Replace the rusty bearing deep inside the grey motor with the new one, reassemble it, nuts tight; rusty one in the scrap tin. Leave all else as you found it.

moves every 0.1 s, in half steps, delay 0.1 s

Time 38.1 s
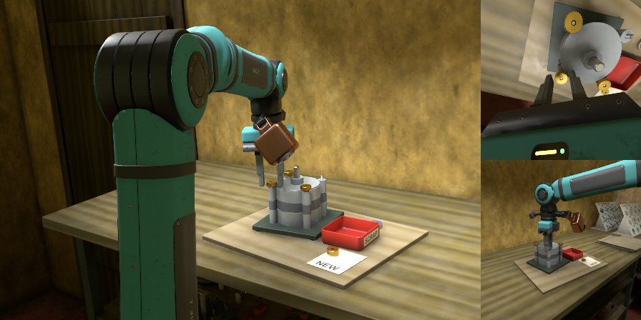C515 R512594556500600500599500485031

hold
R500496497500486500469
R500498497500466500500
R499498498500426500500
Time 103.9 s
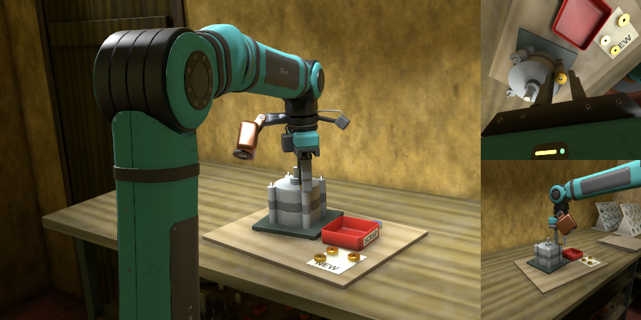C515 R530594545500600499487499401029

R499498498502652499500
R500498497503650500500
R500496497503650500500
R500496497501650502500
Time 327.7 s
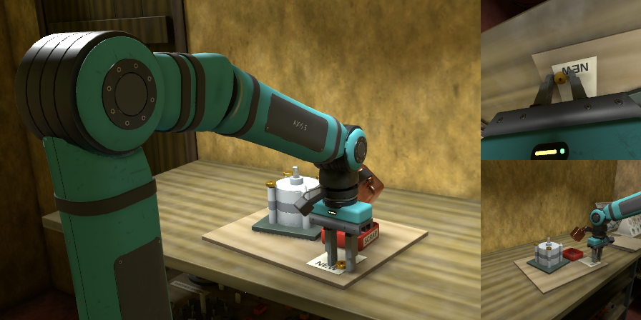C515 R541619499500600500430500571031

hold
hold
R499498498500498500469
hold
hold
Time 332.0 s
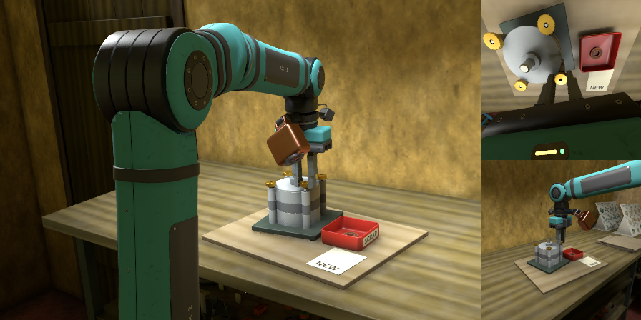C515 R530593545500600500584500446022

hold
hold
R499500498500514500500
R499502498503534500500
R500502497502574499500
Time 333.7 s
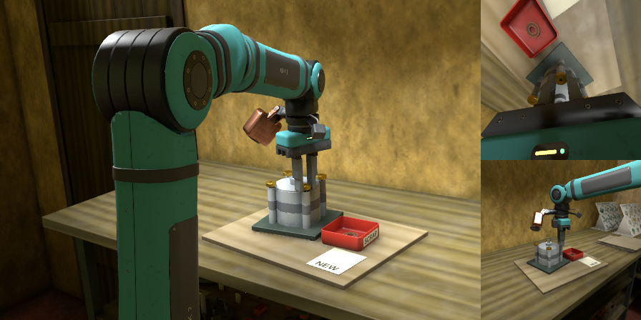C515 R530594545500600500404500471022

R496500493500648500500
R495500494500646500500
R495500494500646500500
R495500494498648501500
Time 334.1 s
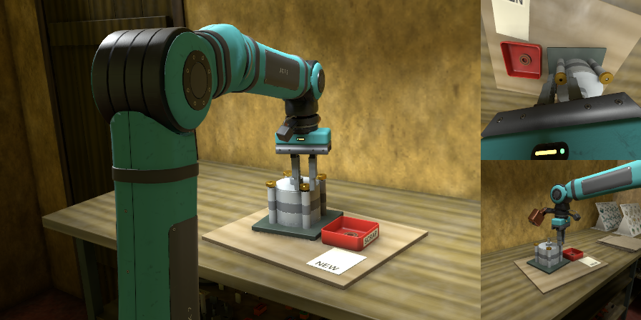C515 R530594545500600501413500550022

R493500495498650501500
R495500497498652501500
R495500497498652501500
R495500497500652503500
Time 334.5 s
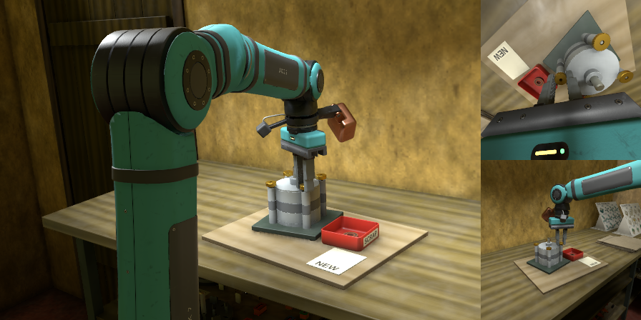C515 R530594545501600501477499597022

R496500498500652503500
R496500498500652503500
R496500498500654503500
R496500498500654503500
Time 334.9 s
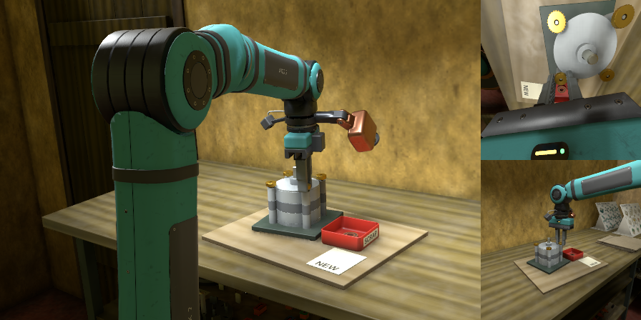C515 R530594545501600501557499582022

R497500500500654503500
R499500498500652503500
R499500498500648503500
R499498498500614503500
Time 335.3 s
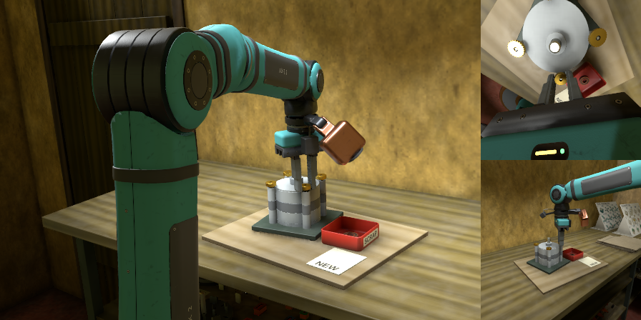C515 R530594545501600500599499513022

R499498498500570503500
hold
hold
hold
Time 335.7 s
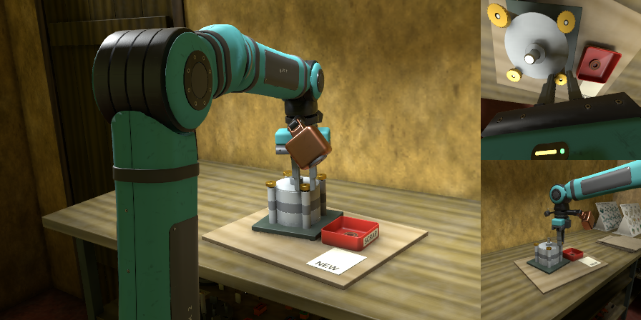C515 R530594545500600500596500473022

hold
R497498497501486502510
R496498495500464500508
R496498495500426500500
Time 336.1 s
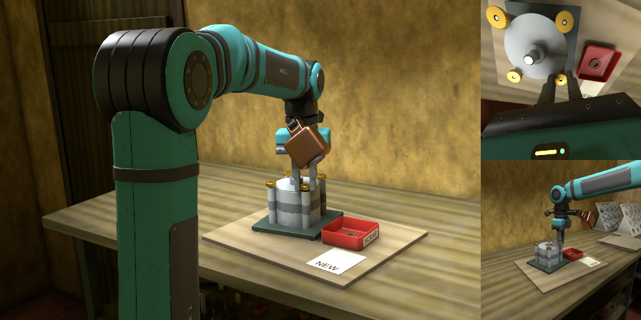C515 R530594545500600500597500476029

R499496496500392500500
R500496497500366500500
R500496497500354500500
R499498498500350500500
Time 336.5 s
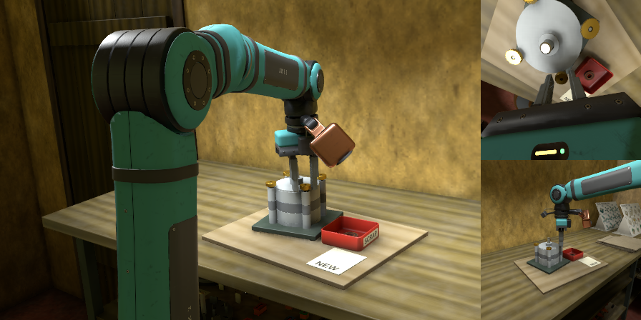C515 R530594545500600500594500533030

R499498498500348500500
R499498498500348500500
R500496497500348500500
R500496497502348499500
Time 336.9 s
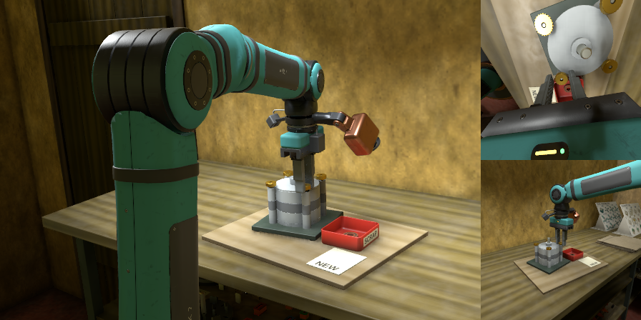C515 R530594545500600500548500588030

R500496497503350500500
R499498498501350502500
R499498498500350500500
R499498498500348500500
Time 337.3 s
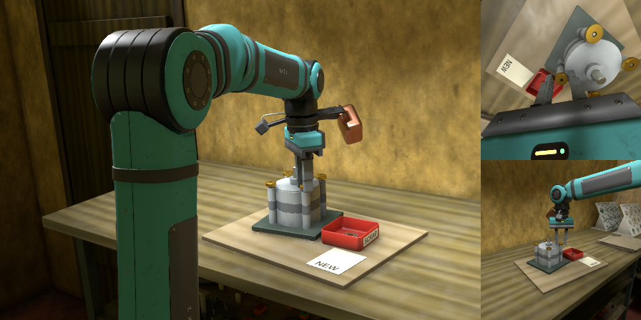C515 R530594545500600500458500591030

R500498497500348500500
R500496497501348502500
R500498497501348502500
R500496497501348502500
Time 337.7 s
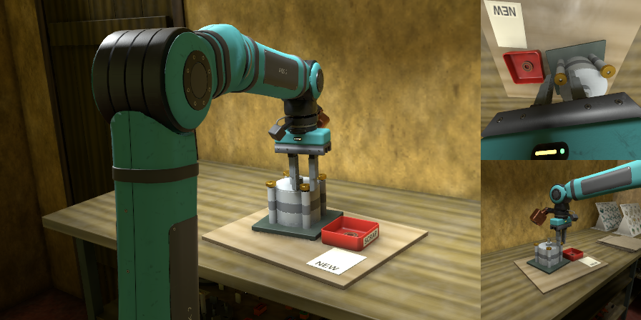C515 R530594545500600500404500529030

R499498498500348500500
R499498498500350500500
R499498498500350500500
R502498499500350500500
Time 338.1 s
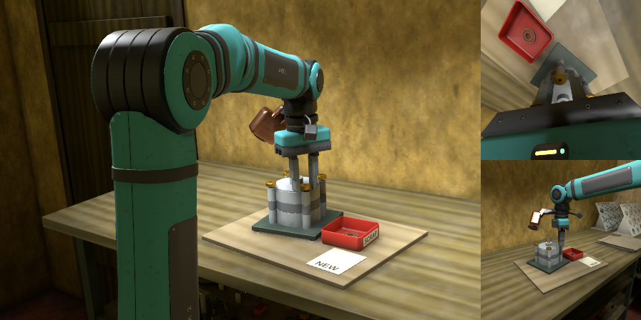C515 R530594545500600500414500448030

R502496499500348500500
R502498499498348501500
R499498498498348501500
R499498498498348501500
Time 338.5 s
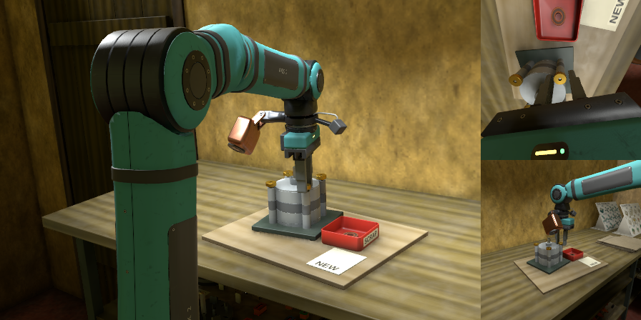C515 R530594545500600500481500402030

R499496498500348500500
R499496498500348500500
R499496498500356500500
R500498497500396500500
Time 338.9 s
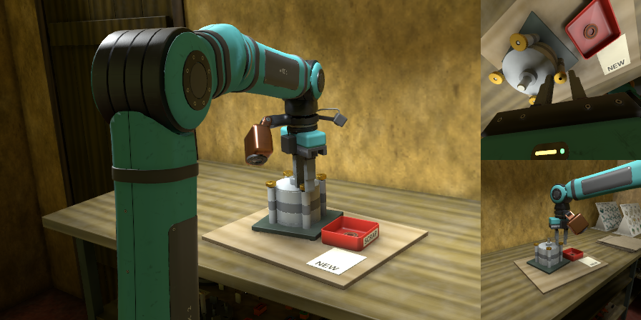C515 R530594545500600500552500414030

hold
R500498497499476498500
hold
hold
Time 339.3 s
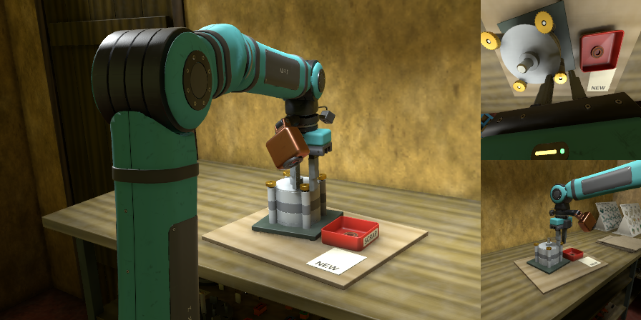C515 R530594545500600500584500446030

hold
R499498498500516500470
R499498498500536500500
R499498498500574500500
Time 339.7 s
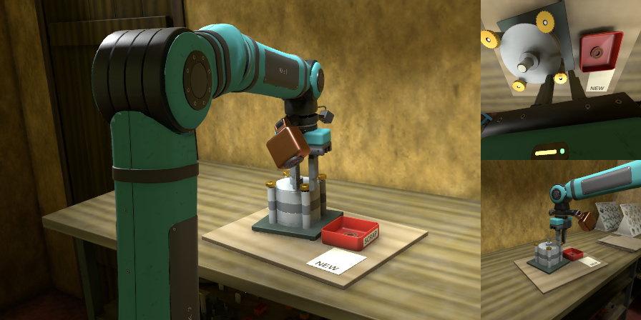C515 R530594545500600500583500443021

R499498498502610499500
R499498498502634499500
R500498497500646500500
R500498497501650502500
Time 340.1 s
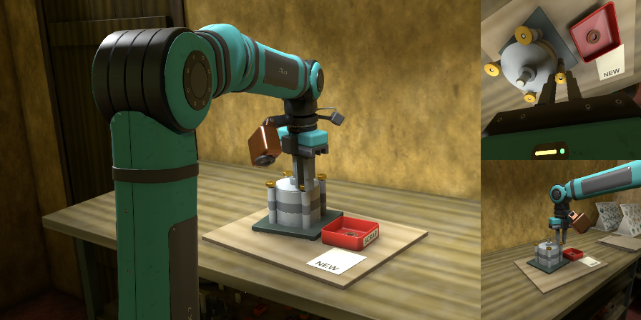C515 R530594545500600500538500407020

R500498497500652500500
R500498497500652500500
R499498496500652500500
R500498494500650500500
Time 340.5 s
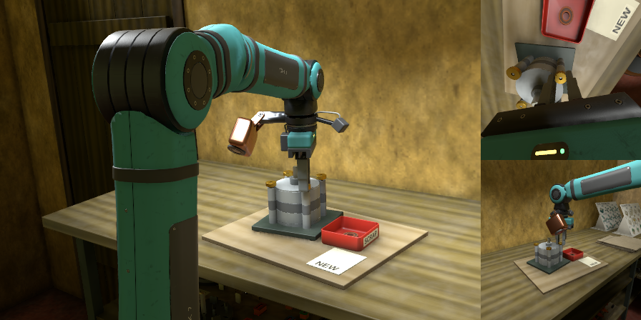C515 R530594545500600500457500410020

R500498494500650500500
R500498494500652500500
R499498493500652500500
R499498493500652500500
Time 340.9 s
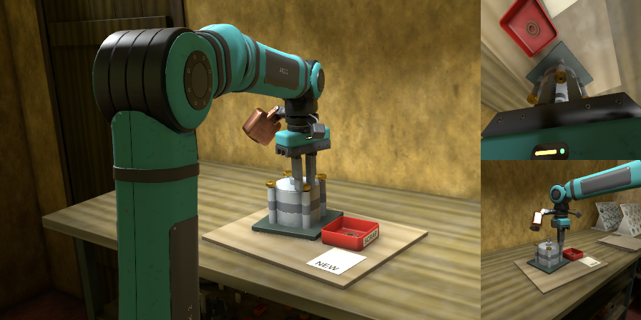C515 R530594545500600500404500472020

R498498494500652500500
R498498494500652500500
R496498493500652500500
R496498493500652500500
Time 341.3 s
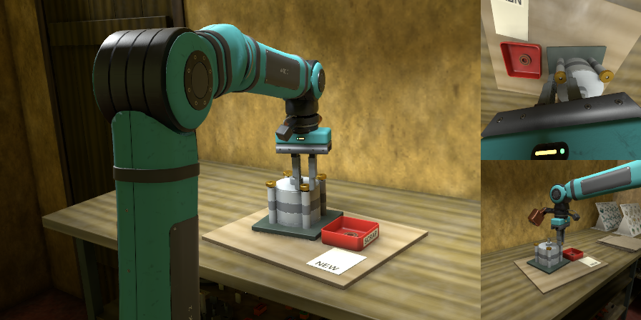C515 R530594545500600501415500552020

R496498493498650501500
R495498494498650501500
R495498494498650501500
R495498494498652501500
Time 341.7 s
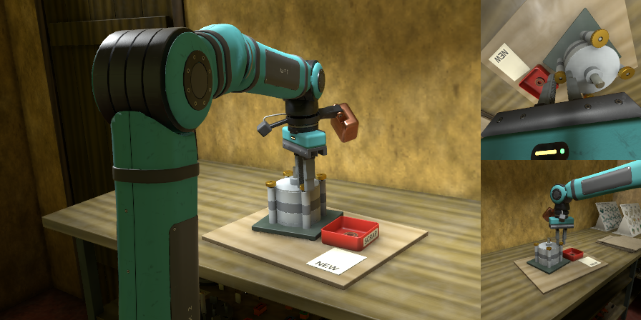C515 R530594545501600501481499598020

R495498497500652503500
R495498497500652503500
R495498497500652503500
R495498497500652503500
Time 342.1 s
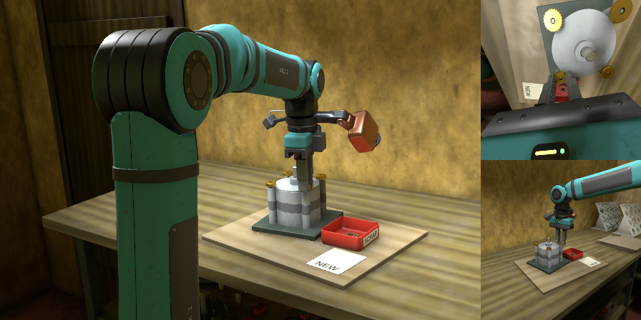C515 R530594545501600500552499585020

R496498498500652503500
R496498498501650502500
R496498498501644502500
R496498498501604502500
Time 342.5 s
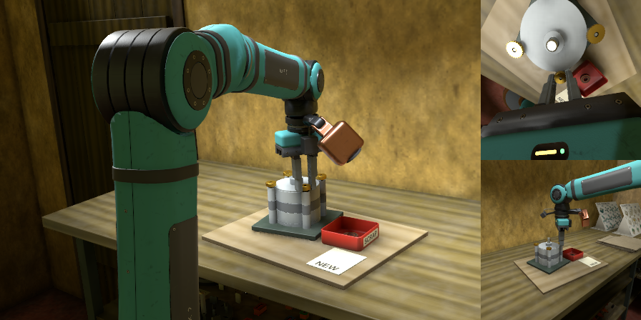C515 R530594544501600500600499508020

R497498500501560502500
hold
hold
hold
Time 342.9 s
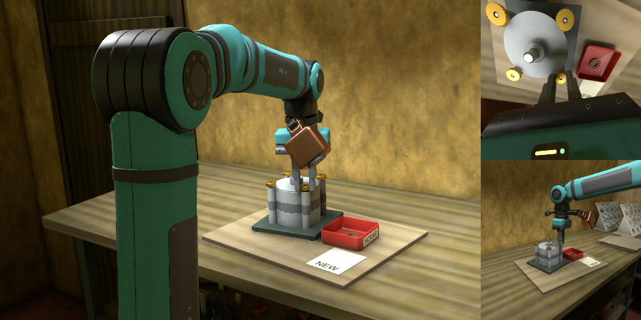C515 R530594544501600500596499473020

hold
R499498498501484502510
R499498498501464502509
R499498498501424502500
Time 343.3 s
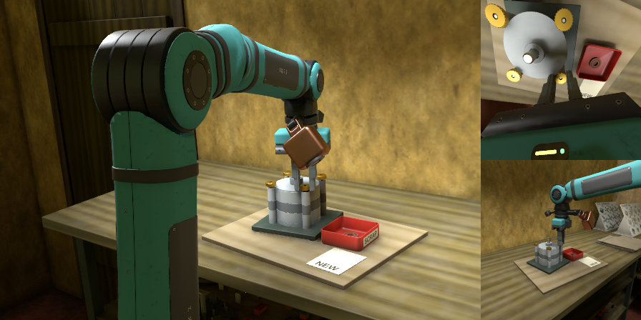C515 R530594545500600500597500476030

R499498498500390500500
R499498498500366500500
R499498498500354500500
R499496498500350500500
